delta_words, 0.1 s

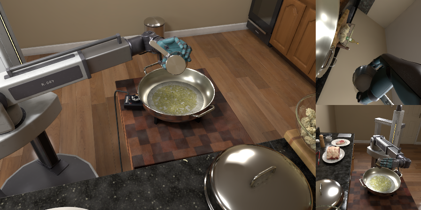R 71 508 767, 0 3 -100, 90 -43 -1, 72, tips 15 2 123, 21 91 122, 4 88 123, -12 84 120, -28 84 106. Camera 737, 0 69 73, 100 0 0

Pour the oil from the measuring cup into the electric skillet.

R away 1 tipaway 2 tipright 1 close 15t502524498i499481501m500499500r500500500l500500500
